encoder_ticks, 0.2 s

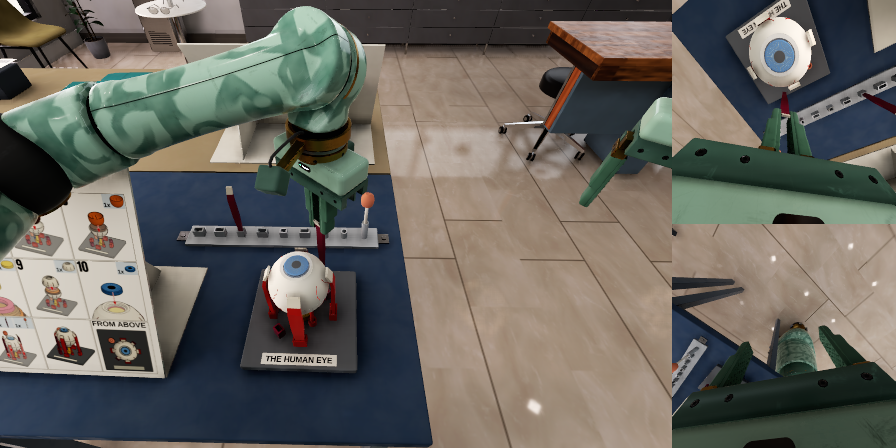R joints 143 65 -123 111 -108 108 -140, 455 -353 220, 1 -1 -100, -56 -83 0, 93. L joints 97 16 -77 96 133 -128 -96, 481 31 166, 0 1 -100, 66 76 1, 10. Torso joints 256. Base. Camera 180 2 489, 67 2 -74, 3 -100 0
3673,2793,644,3306,814,3280,452,93,3148,2229,1169,3135,3557,588,953,10,256,0,0,2048

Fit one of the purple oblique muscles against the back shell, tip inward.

3673,2793,644,3306,814,3280,452,93,3128,2226,1173,3145,3539,587,927,7,256,0,0,2048
